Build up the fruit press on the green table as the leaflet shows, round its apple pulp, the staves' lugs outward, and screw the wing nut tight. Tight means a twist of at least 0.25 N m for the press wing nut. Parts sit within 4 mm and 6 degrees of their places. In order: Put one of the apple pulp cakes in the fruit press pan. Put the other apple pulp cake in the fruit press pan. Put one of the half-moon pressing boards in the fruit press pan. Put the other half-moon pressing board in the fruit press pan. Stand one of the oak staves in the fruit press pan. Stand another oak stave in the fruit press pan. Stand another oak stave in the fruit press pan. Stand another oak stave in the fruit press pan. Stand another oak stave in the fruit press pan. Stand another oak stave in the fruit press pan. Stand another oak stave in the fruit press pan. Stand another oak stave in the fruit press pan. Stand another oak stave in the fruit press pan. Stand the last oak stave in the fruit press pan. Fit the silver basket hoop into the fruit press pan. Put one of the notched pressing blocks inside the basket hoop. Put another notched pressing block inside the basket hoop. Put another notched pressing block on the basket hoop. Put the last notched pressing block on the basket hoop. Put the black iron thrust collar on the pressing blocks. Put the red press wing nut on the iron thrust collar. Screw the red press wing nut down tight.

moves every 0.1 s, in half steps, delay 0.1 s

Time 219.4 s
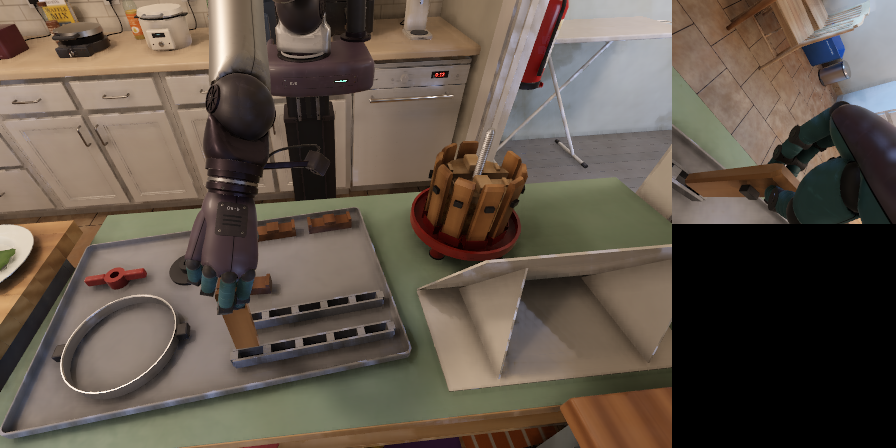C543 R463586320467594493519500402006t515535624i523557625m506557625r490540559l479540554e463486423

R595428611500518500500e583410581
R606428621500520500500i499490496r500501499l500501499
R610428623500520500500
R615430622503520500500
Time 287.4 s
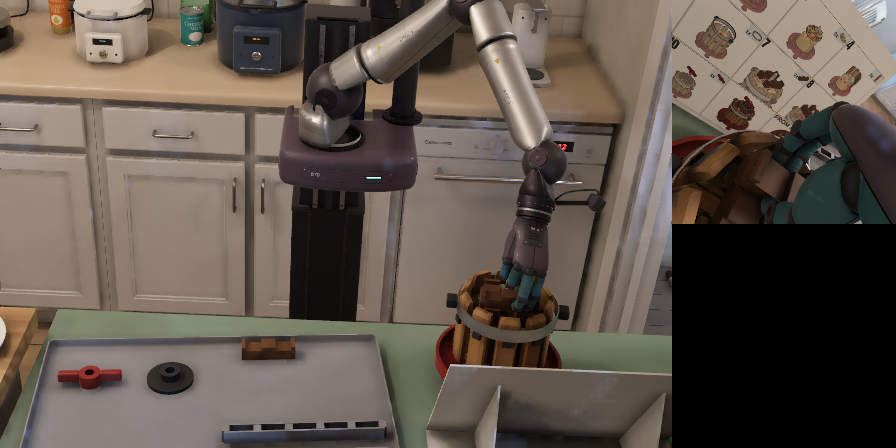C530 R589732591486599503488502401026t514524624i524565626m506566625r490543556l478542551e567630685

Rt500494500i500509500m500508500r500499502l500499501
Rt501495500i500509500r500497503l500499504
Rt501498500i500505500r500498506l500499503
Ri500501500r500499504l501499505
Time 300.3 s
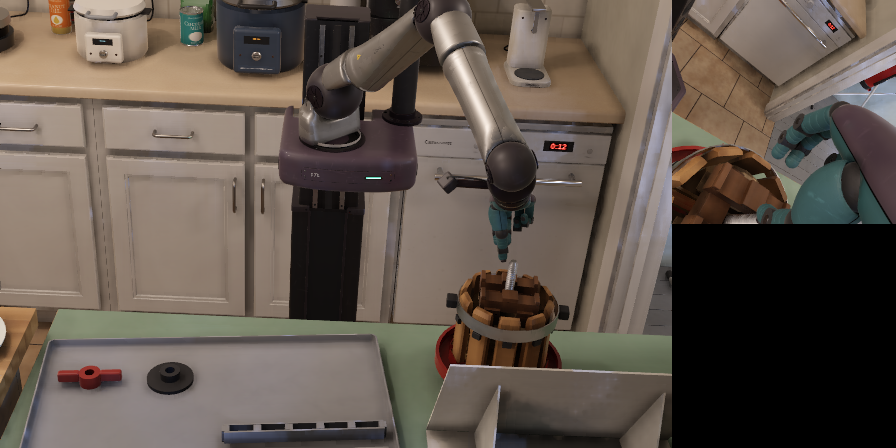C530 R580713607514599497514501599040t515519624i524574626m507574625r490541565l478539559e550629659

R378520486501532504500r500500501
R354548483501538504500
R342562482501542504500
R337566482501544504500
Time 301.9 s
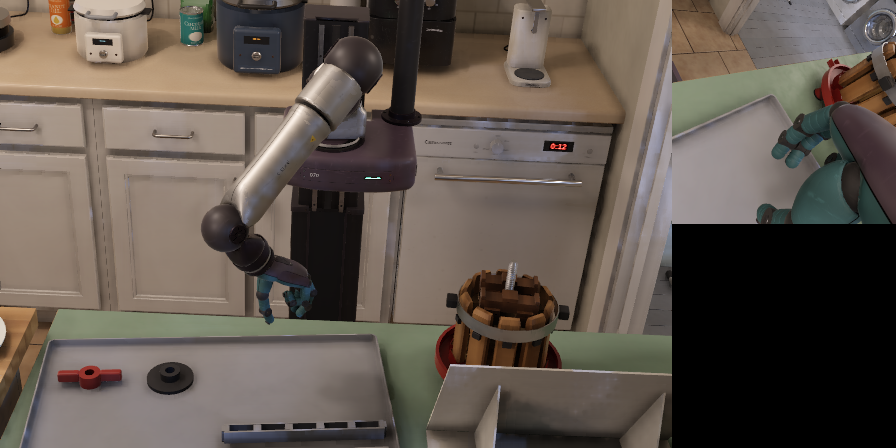C530 R483748595503600497586499551040t515519624i524574626m507574625r490540566l479539559e509646630

R337570482503542503500
R338570480504542502500
R342568482504542502500
R366562485503536500500
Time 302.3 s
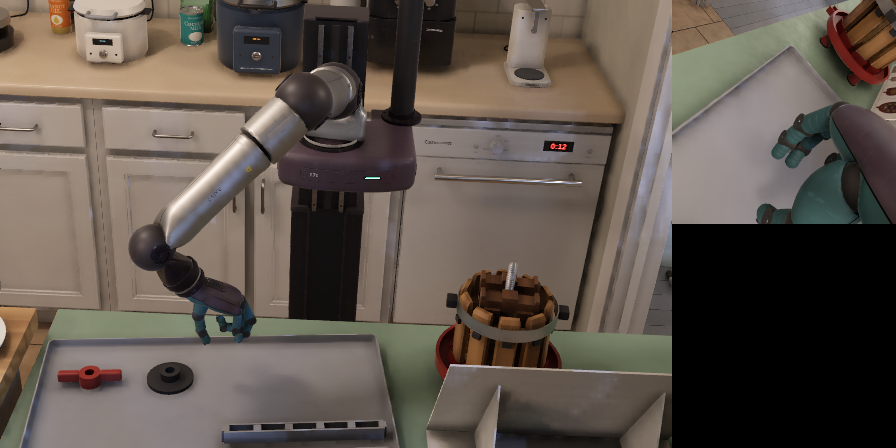C530 R456760592501600499596499528040t515519624i524574626m507574625r490540566l479539559e489661625

R396554488501528501500
R438536493499518501500
R470518497
hold
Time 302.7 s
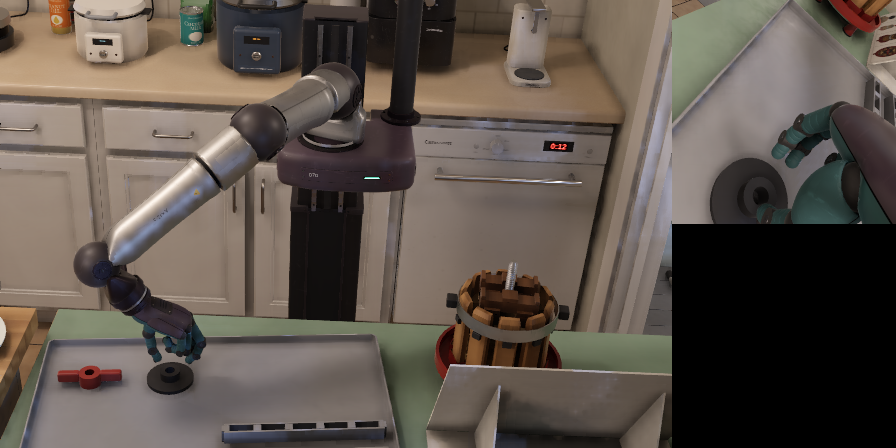C530 R437769590501600501599499511040t515519624i524574626m507574625r490540566l479539559e472675627

hold
R501498501500500500500
hold
R501498501
hold
Rt500495500i500505500m500505500
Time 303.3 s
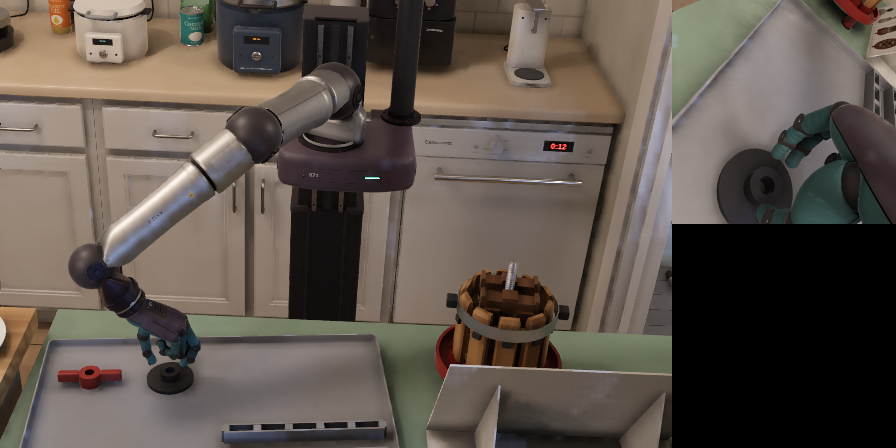C530 R436770589501600500600499509040t515519624i524574626m507574625r490540566l479539559e470677628

hold
hold
Rt500499500
R503504500
R503516500500500503500
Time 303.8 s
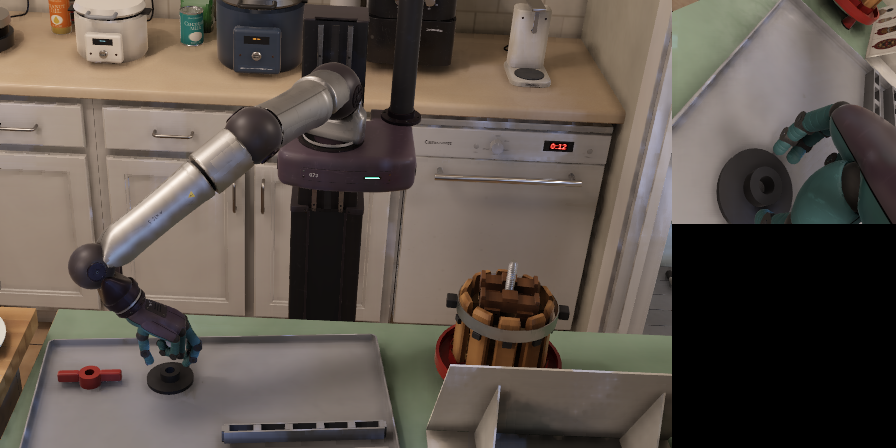C530 R436770589501600500600499509049t515514624i524579625m507579625r490540566l479539559e470677628

R506530500
R504538502
R503534503
hold
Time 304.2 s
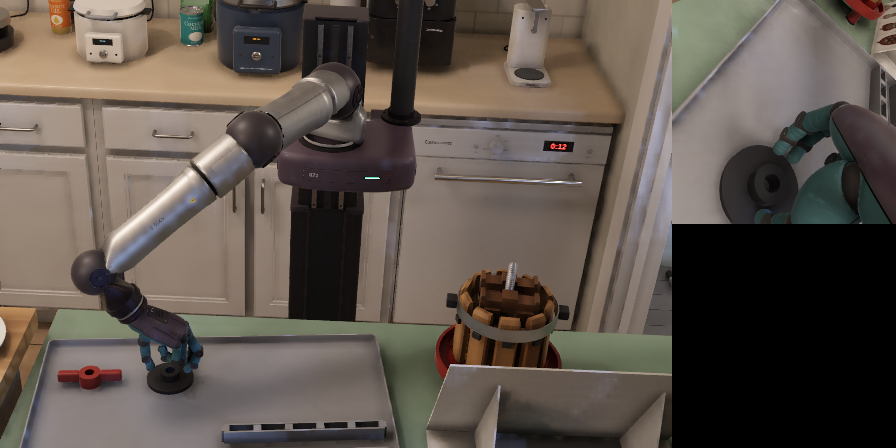C530 R436774589500600500600500509049t515514624i524579625m507579625r490540566l479539559e471679627

R501508501
R501502501
hold
hold
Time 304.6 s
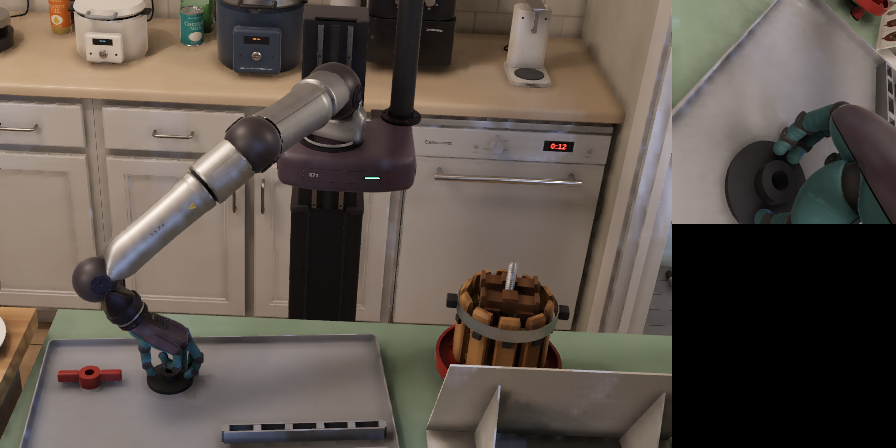C530 R436777589500600500600500509049t515514624i524579625m507579625r490540566l479539559e470681627

hold
hold
R503498503
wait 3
Rt500505500i500495500m500495500
hold
Rt500505500i500495500m500495500
Rt500504500i500494500m500495500
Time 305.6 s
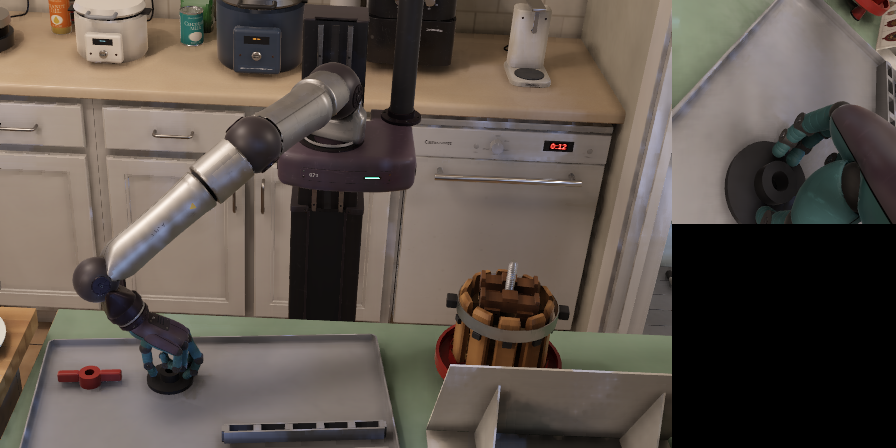C530 R436777589500600500600500509042t515518624i524575626m507575625r490540566l479539559e470681627

Rt500504500i500494500m500495500
Rt500504500i500494500m500495500
Rt500504500i500494500m500495500
Rt500499500i500499500m500494500
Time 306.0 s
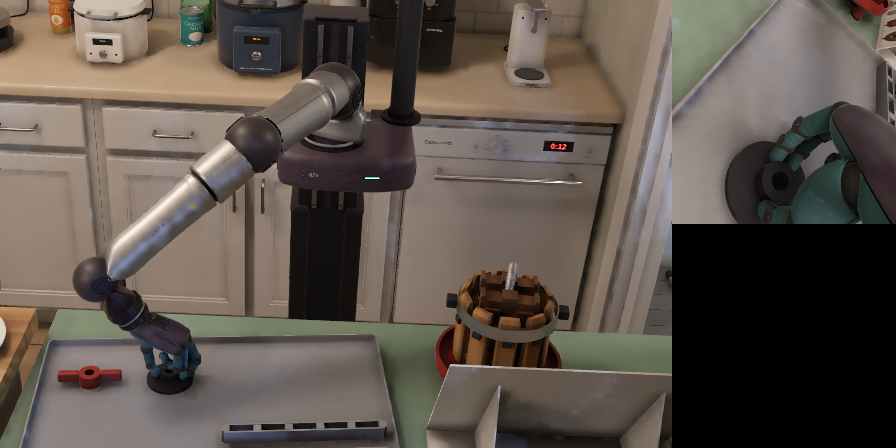C530 R436777589500600500600500509032t515522624i524569626m507570626r490540566l479539559e470681627

Rt500506499i499496499m500497499
Rt501518496i498491498m499493497r500500497l500500498
Rt502528492i498487496m499489495
R501498501t502529491i498486496m499488495r500500497l501500497
R501494501t502529490i498484495m500486494r500500497
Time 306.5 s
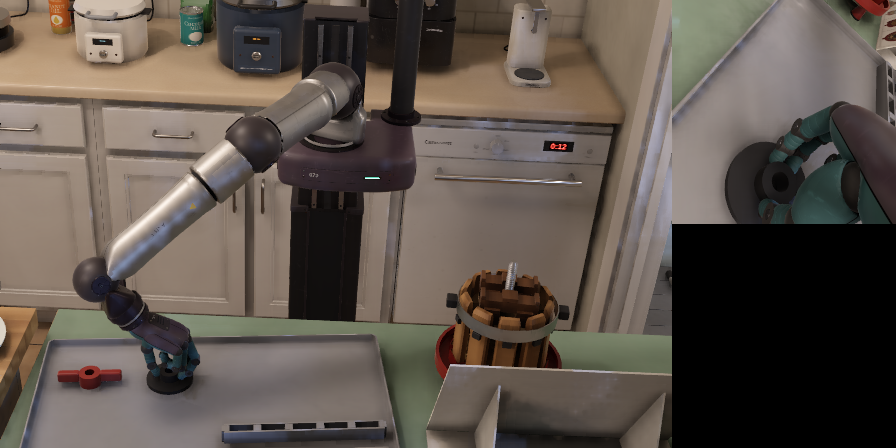C530 R436777589500600500600500509028t515524624i524567626m506567625r490540564l479539558e470681627

R501480501r500500497l501501498
R501462501r500500497l500500498
R501446501r500500497l500500498
R503440503
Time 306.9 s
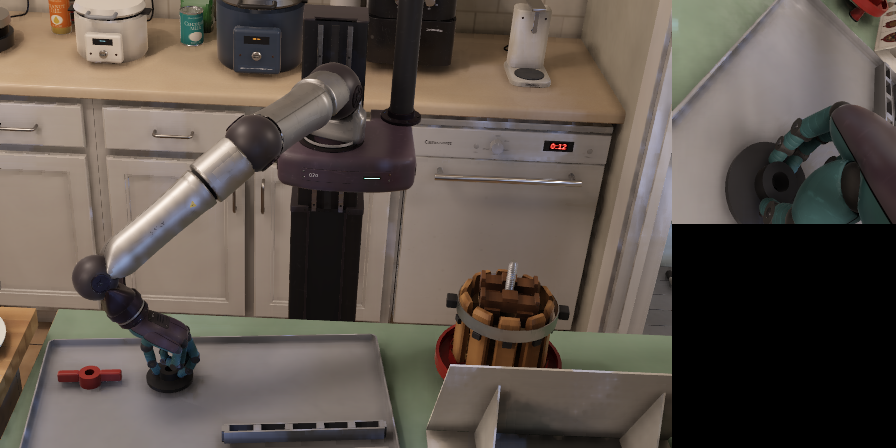C530 R436774589500600500600500509027t515524624i524566626m507567625r490540560l479540555e471678627

R503454503r500501497l500501498
R501472501
hold
Rr499501499l500501499
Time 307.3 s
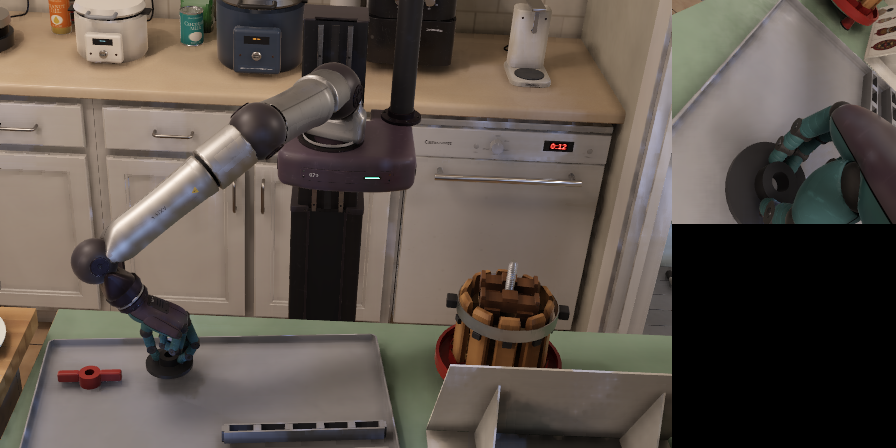C530 R436768589500600500600500509027t515524624i524566626m507567625r490541557l479541552e472674627

hold
hold
R534480505500506500500t503529490r500502499
R569464508500512500500
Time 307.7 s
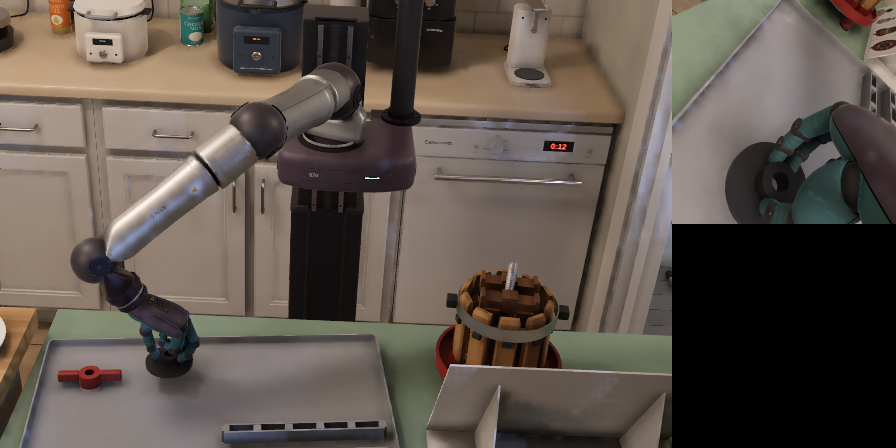C530 R436767589500600500600500509027t515524624i524566626m507567625r490542556l478542552e472674627

R613444510500520500500
R640430513500526500500e610384507
R655422515500528500500e618374521
R662420517500530500500
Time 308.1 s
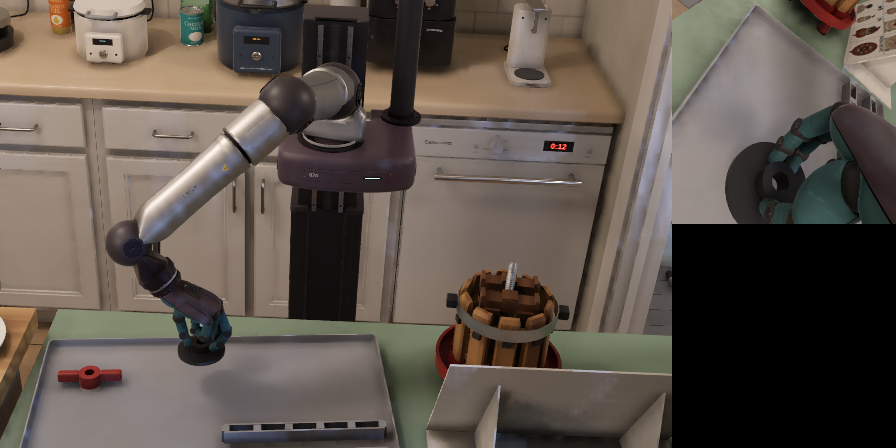C530 R457757590499600500600501496027t515524624i524566626m507567625r490543556l478542551e490656627

R663420518501530499500
R665420517501530499500
R662420517501530499500
R662420517500530500500
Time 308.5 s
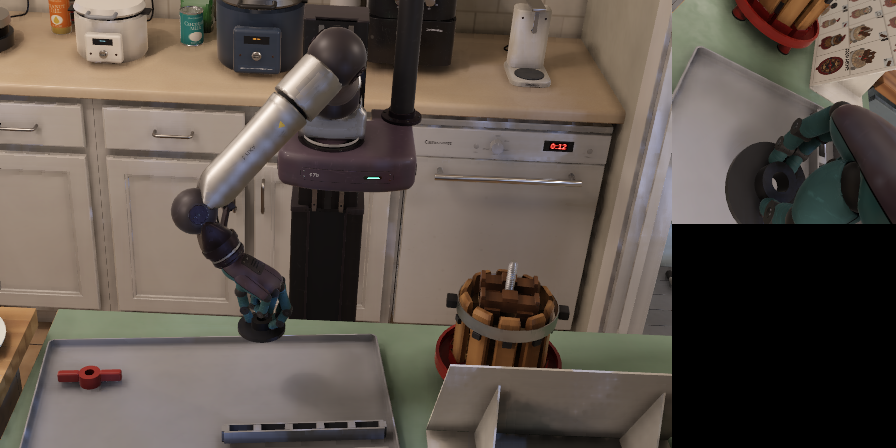C530 R481746592499600500598501481027t515524624i524566626m507567625r490543556l478542551e505641633

R662420517500532500500
R662418517501532499500
R662418517500530497500
R660418518500530497500
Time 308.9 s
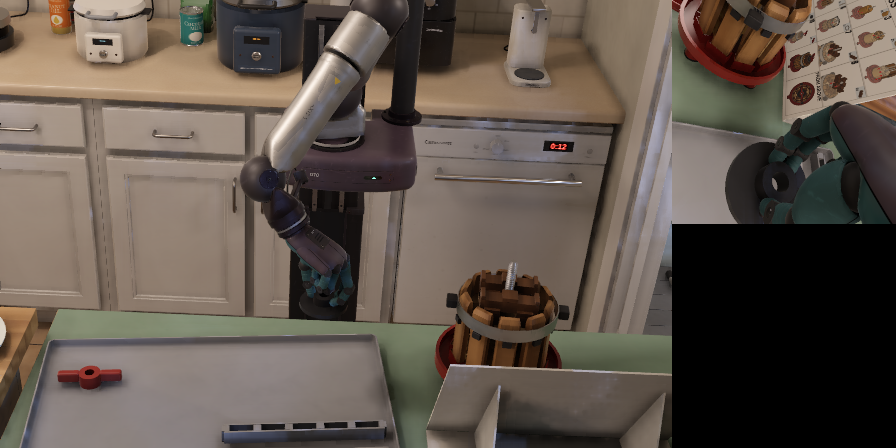C530 R507733594499600501593501464027t515524624i524566626m507567625r490543556l478542551e522625648

R660420518499530499500
R660420518500530500500
R660420518500530500500
R659420517499532499500
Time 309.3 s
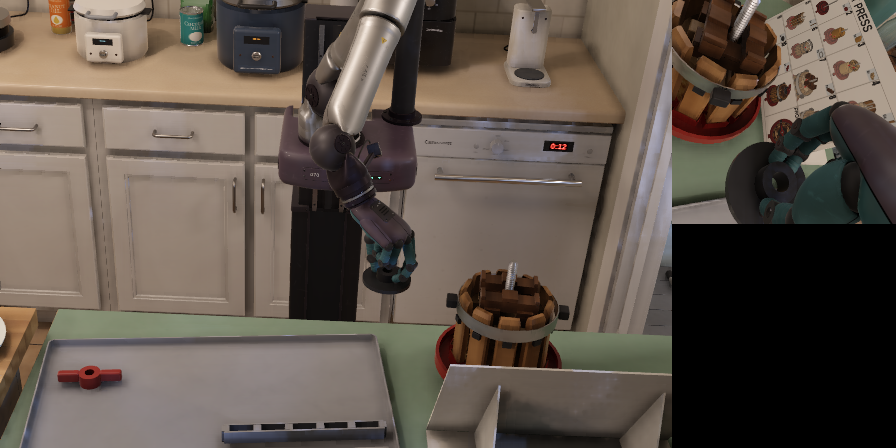C530 R534721596500600501586501448027t515524624i524566626m507567625r490543556l478542551e532614667

R659420517499532499500
R661422515499532499500
R663438515499532499500
R663460515500532497500t504529490
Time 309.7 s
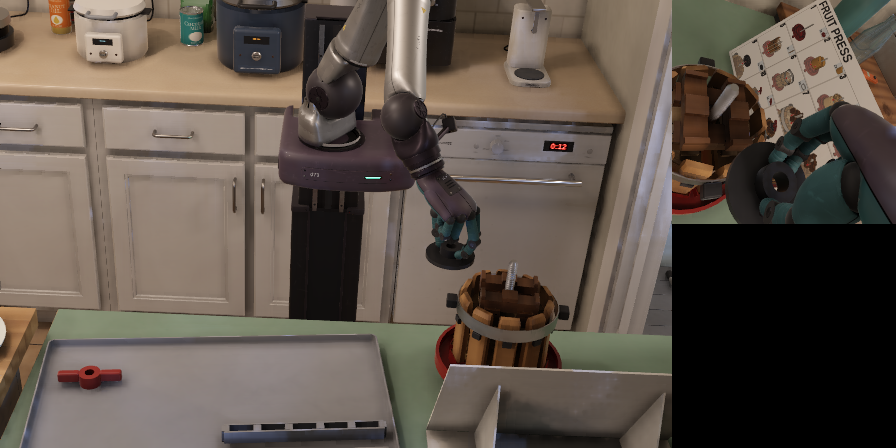C530 R564708598500600501574501432027t515524624i524566626m507567625r490543556l478542551e538608688

R642490516500528497500
R613510512499522499500
R566514508
R531508505
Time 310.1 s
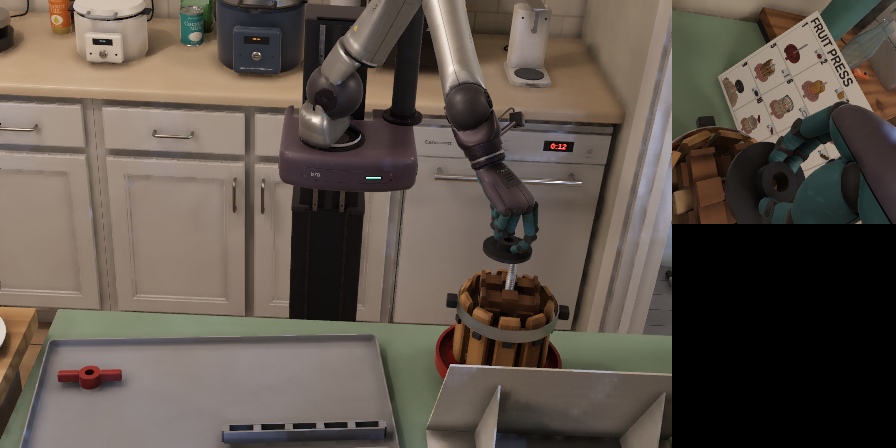C530 R583707599500600501565501424027t516524624i524566626m507567625r490543556l478542551e546611692

R508500503
hold
hold
hold
hold
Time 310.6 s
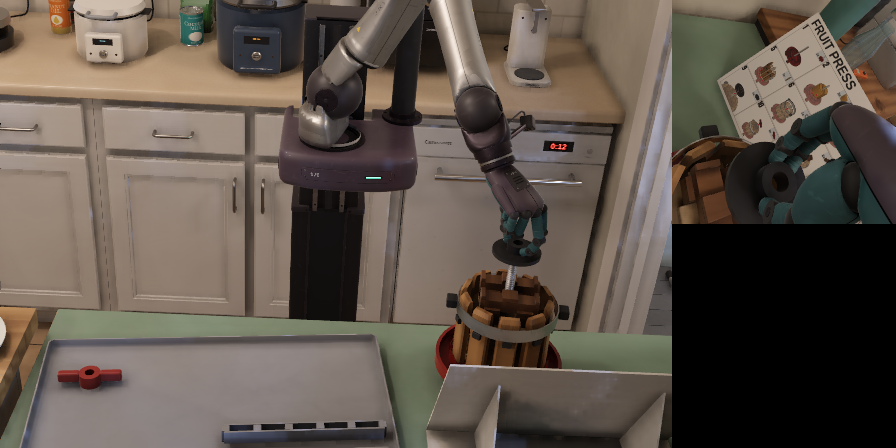C530 R586708599500600501563500423027t516524624i524566626m507567625r490543556l478542551e549613693

R496496501
R494496502
R494496502
hold
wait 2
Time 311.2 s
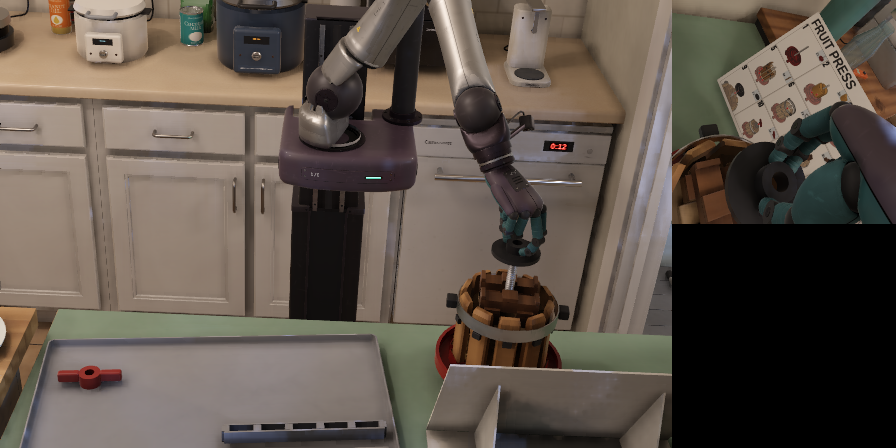C530 R585708599500600501563500423027t516524624i524566626m507567625r490543556l478542551e549613693

R496504501
R496514501
R496530501
R497542503
R498550504
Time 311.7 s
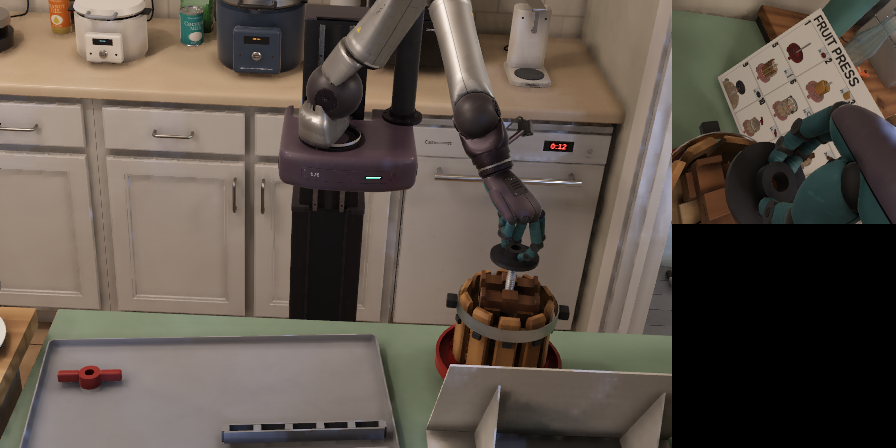C530 R585712599500600501563500423027t516524624i524566626m507567625r490543556l478542551e549613692

R497554503
R497556503
R497552503
R497536503
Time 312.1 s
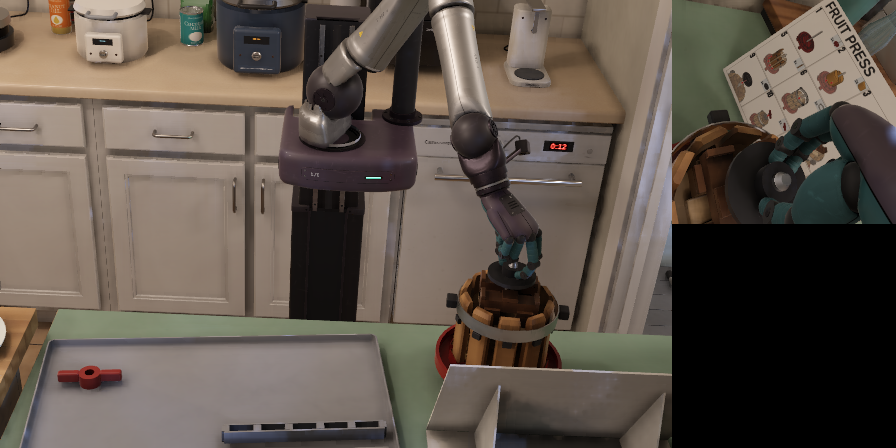C530 R585721599500600501563500423027t516524624i524566626m507567625r490543556l478542551e551615687

hold
R497504503501502499500
hold
hold
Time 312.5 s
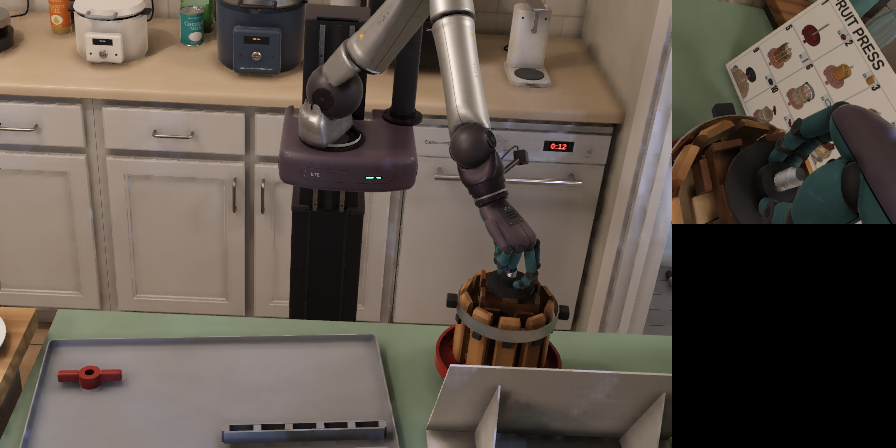C530 R585725599501600501563500422027t516524624i524566626m507567625r490543556l478542551e551617685

hold
Rt501515497i499492498m499493498
Rt500501500i500500501m500499500
Rt500498500i500502500m500502500
Rt500497500i500504500m500504500
Rt500492499i500511499m500510499r500499502l500499502
Ri499510499r500497503l500498504
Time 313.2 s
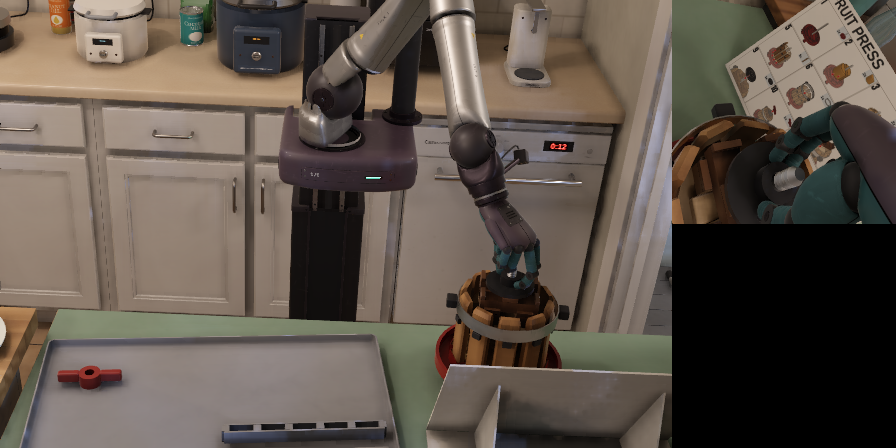C530 R585725599501600501563500422035t515521625i524570626m507571626r490543556l478542551e552617685

Rt500496500i499506500m500505500r500499505l500499503
Rt500500501i500501500r500499503l501498503
R497480503i500499500r500500502l501498503
R497446503t500501500r500500502l501499503
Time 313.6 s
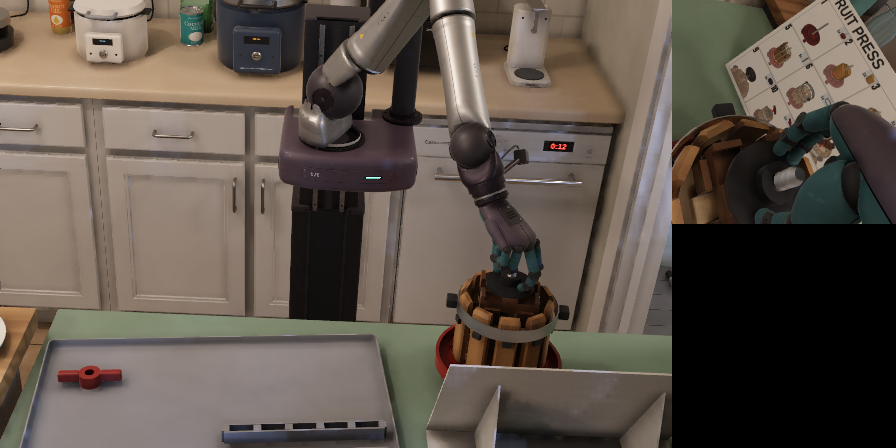C530 R585725599501600501563501422047t515515625i524578626m507578625r490541561l478539556e552617685

R494418502r500500502
R484408500r500500502
R459422499500502500500r500500502l500500501
R422448494500506500500r500500502l500500501
